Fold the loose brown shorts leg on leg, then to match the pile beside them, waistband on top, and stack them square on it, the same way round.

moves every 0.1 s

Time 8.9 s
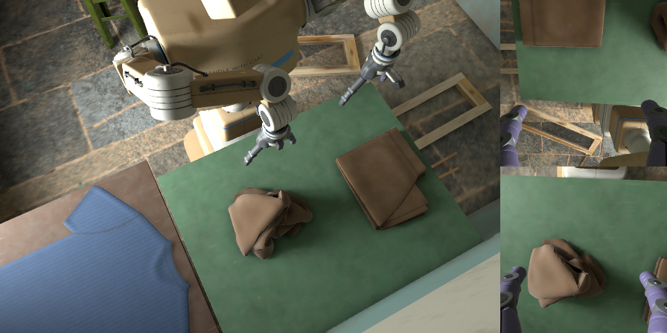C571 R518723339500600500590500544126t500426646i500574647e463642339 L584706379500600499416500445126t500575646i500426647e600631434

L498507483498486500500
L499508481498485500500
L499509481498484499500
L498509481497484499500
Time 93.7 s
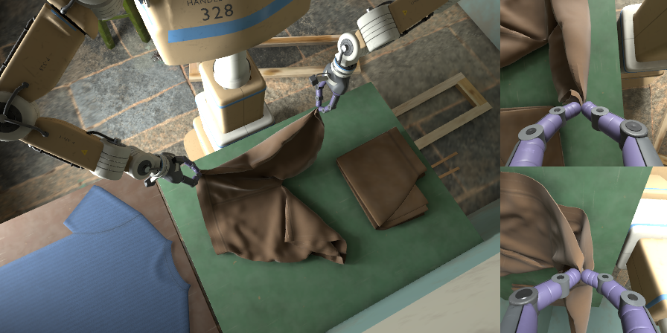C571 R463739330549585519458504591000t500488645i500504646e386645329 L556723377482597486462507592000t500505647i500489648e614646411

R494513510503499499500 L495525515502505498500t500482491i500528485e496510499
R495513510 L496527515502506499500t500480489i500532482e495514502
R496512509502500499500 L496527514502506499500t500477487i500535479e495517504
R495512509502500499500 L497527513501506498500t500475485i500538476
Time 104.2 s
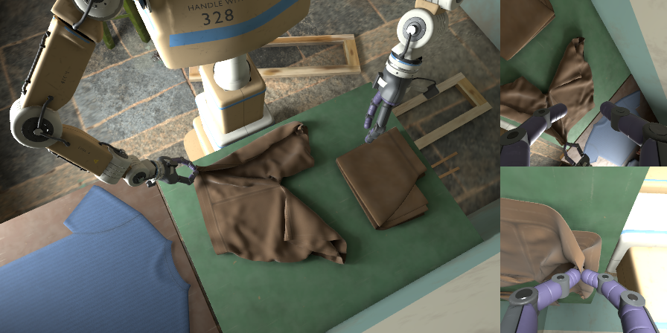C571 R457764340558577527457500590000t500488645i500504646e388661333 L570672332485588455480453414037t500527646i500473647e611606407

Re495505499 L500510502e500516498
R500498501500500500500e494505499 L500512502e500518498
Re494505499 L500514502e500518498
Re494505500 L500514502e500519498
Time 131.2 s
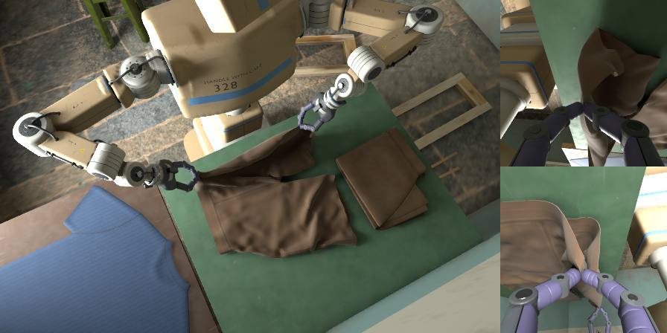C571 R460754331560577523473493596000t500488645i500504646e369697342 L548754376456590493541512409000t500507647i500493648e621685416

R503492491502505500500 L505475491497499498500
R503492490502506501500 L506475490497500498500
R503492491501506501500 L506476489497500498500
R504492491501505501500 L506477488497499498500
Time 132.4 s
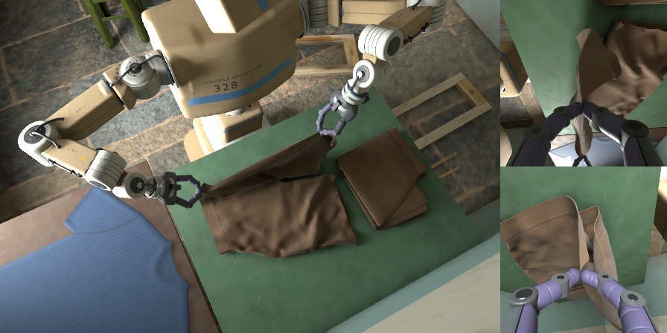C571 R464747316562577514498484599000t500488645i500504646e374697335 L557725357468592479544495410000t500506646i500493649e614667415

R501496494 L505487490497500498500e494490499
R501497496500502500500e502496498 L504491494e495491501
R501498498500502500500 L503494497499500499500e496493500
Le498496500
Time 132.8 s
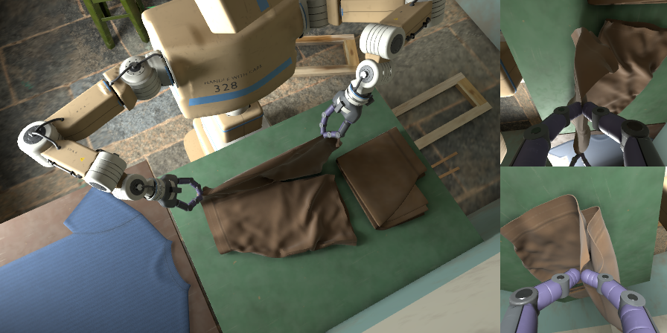C571 R465746314562577512501484599000t500488645i500504646e374695335 L559722354469592476544492411000t500506646i500493649e612663415

hold
hold
hold
hold
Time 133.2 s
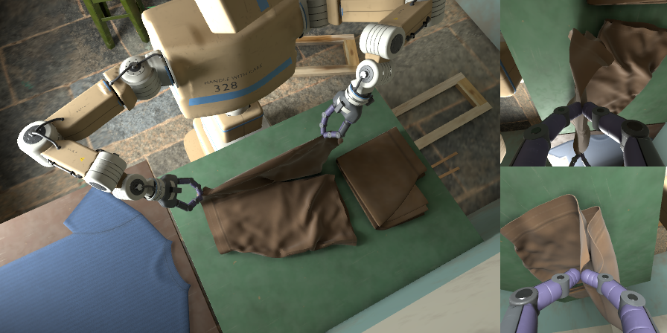C571 R465746314562577512502484599000t500488645i500504646e374695335 L559722354469592476544492411000t500506646i500493649e612663415

hold
hold
hold
hold
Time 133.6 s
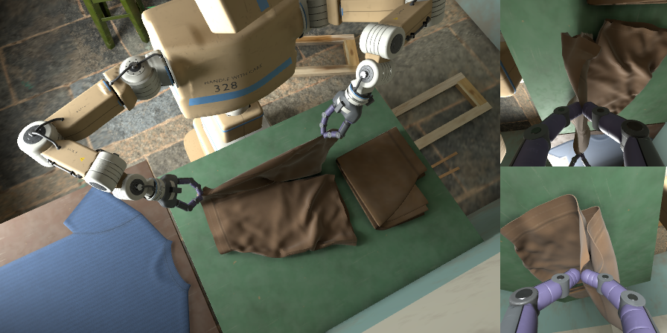C571 R465746314562577512502484599000t500488645i500504646e374695335 L559722354469592476544492411000t500506646i500493649e612663415

hold
hold
hold
hold
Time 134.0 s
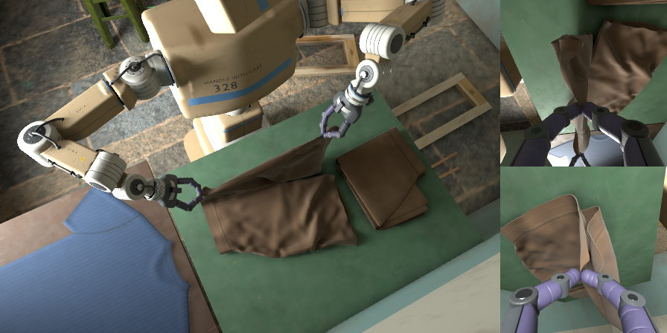C571 R465746314562577512502484599000t500488645i500504646e374695335 L559722354469592476544492411000t500506646i500493649e612663415

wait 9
L501499502
R500499501 L501499501
R500499500500501500500 L501499500499500499500
R501499499 L502499497498501499500
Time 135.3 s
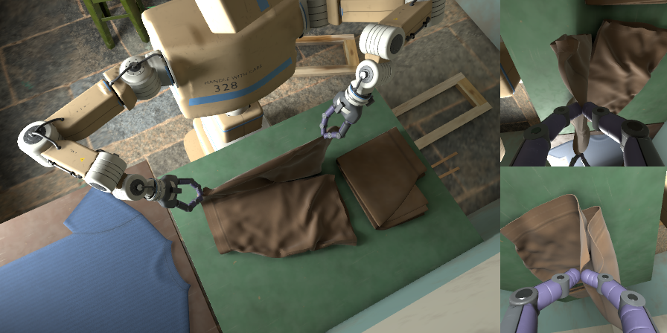C571 R465746314562577511502484599000t500488645i500504646e374695335 L559722353470592476544491411000t500506646i500493649e612663415

R501499497501502501500 L503499495497501498500
R502499495501502501500 L504500492496501498500
R503499494501503501500 L504500489495502497500
R503500493501504501500 L505500487494503497500
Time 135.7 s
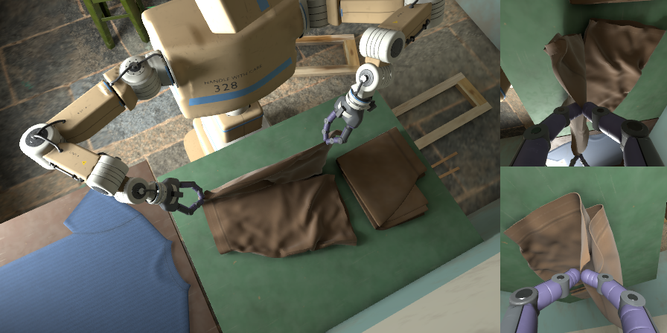C571 R466746311562578511506482598000t500488645i500504646e376695333 L560723348472592471541484410000t500506646i500493649e611663414

R503500491501504501500 L505501485494503496500
R504501490502504501500 L506502482493504495500
R504502489502505501500 L507503480492504495500t500474484
R505502489501506501500 L507504480492504495500
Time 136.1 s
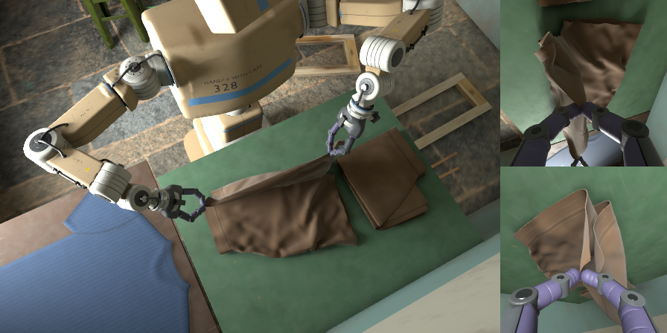C571 R468748305562578509513479597000t500488645i500504646e379696330 L563724339476590463534472410000t500506646i500493649e610664411

R505502489501505501500 L507504480492504495500
R504502489502505501500 L507505480492504494500
R504503489502505502500 L506506480492504494500
R504504490502505502500 L506506480493504495500
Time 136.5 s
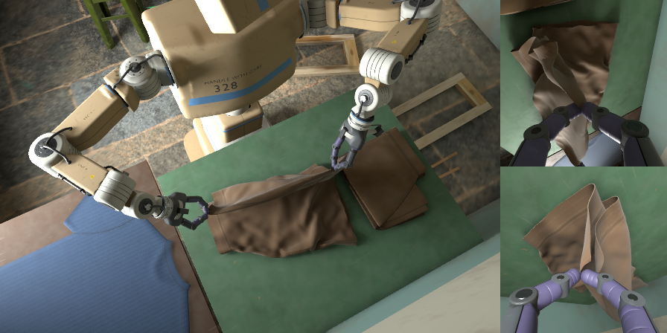C571 R469749301561579507520477595000t500488645i500504646e382696327 L565727330480587456526461412000t500505646i500493649e609666407

R505504490501505501500 L506506481493504495500
R505503490501506501500 L506507481493504494500
R504503490501505501500 L505507482494504494500
R503504491501505501500 L506507483495504495500
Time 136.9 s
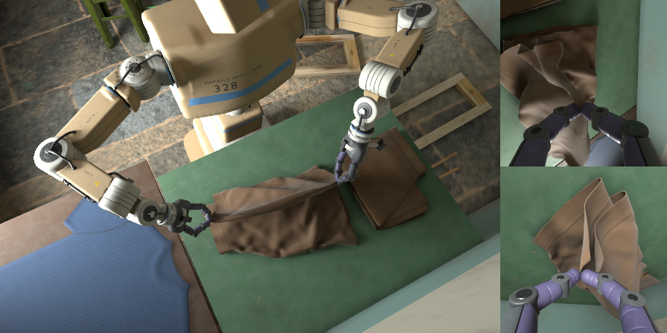C571 R471752295560580504528475593000t500488645i500504646e385697325 L568731320485584449516451414000t500505646i500493649e607668403

R504504491502505501500 L506507483494504495500
R504505492502505501500 L505509483494504494500i500542470e494504490
R503506492501504501500 L505510483495504493500
R503507492501504501500 L504511483496504493500
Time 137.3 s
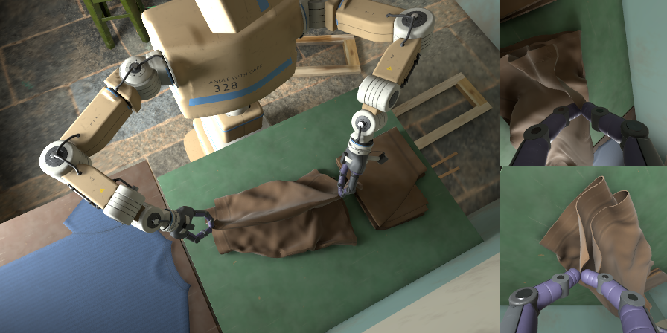C571 R473755291559581502535472590000t500488645i500504646e388698323 L570735312489582443506444418000t500505646i500493649e605670400

R503508492501505501500 L505514484497503493500
R503508492501505501500 L505514484497503492500
R504508493501504501500 L505515484497503492500
R504509493501504501500 L504516485497503493500
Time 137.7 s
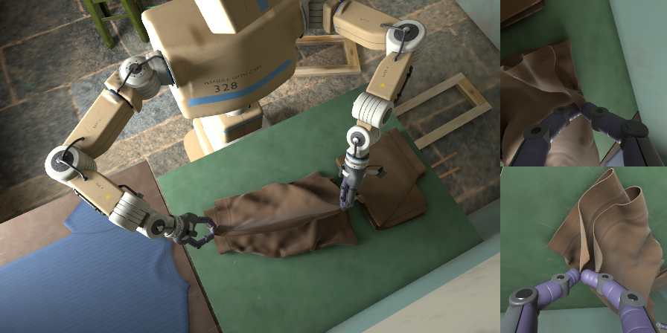C571 R474759287558582501540471587000t500488645i500504646e391699321 L572741304494581441496441419000t500505646i500493649e601674394

R503509493501504501500 L504517486497504493500
R503509494501504501500 L504517485497504492500
R502510494501504501500 L505518486497503492500
R502510494501504501500 L504518488498503494500
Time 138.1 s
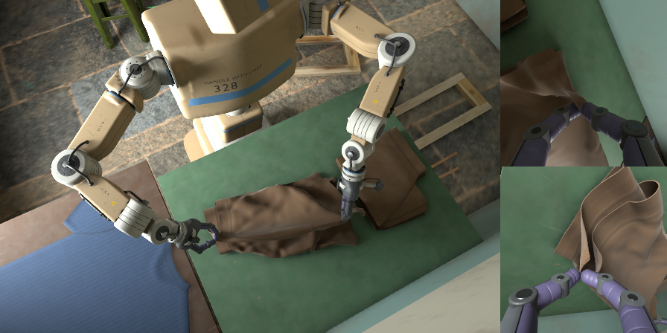C571 R475765283557582499546469583000t500488645i500504646e394701320 L574751296500579438484439422000t500504646i500493649e597679389

R503510495501504501500 L503518488498504494500
R502509495501504501500 L503517488498504495500
R502509496502504501500 L503518489498503495500
R503509496502504501500 L503518490497503496500
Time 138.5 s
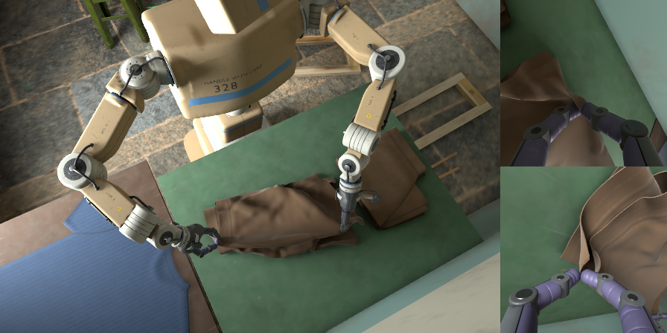C571 R476770280555583498551468580000t500488645i500504646e397703318 L575760290503577436475439425000t500504645i500493649e593685384

R502510496501504501500 L503519491497504496500
R502510496501504501500 L502519491498504496500
R502509496502504501500 L502518492498503496500
R502508497502503501500 L502517493498503496500
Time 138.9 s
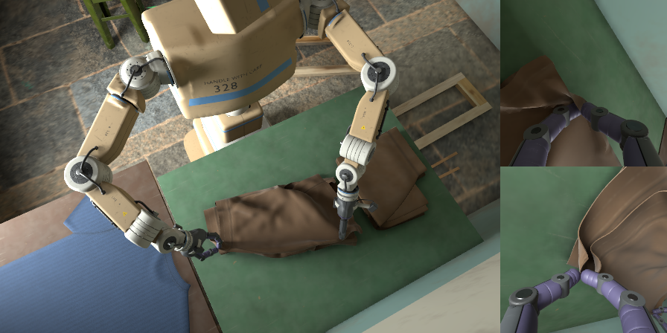C571 R477775278554584497556466576000t500488645i500504646e400705317 L576768286504575434467439428000t500504645i500493649e590692381

R502507498501503501500 L502516494499503497500
R501507499500503501500 L502514495499503497500
R501505499500502500500 L500512498
R501503500501502500500 L501509499499501498500
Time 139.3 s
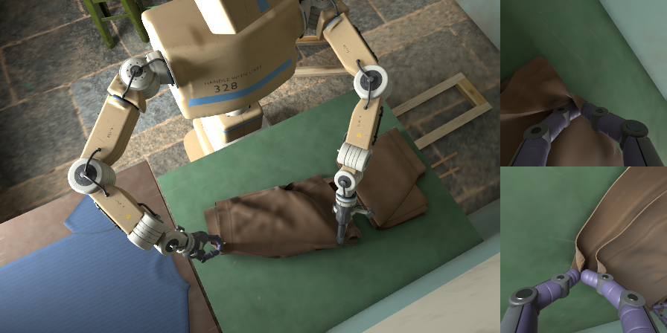C571 R478778276554584496559466573000t500488645i500504646e402707317 L577775283504574433463439430000t500504645i500492649e587697380

R501503500 L500506499
L501504500500501499500
R500500501 L501502500
hold
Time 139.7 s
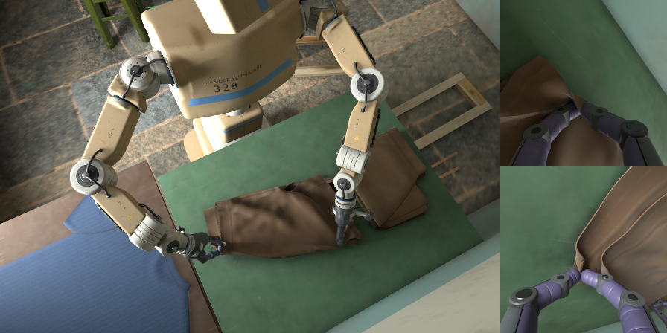C571 R478779276553585497560465572000t500488645i500504646e402707317 L577777282504575433461440430000t500504645i500492649e585699379

L500499502
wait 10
Li500542470
Rt500518490i500475483 Lt500483489i500534477
Rt500505497i500495495 Lt500500497i500512491
Rt500492500i500513500 Lt500515501i500491497
Rt500489501i500517501 Lt500518502i500486498
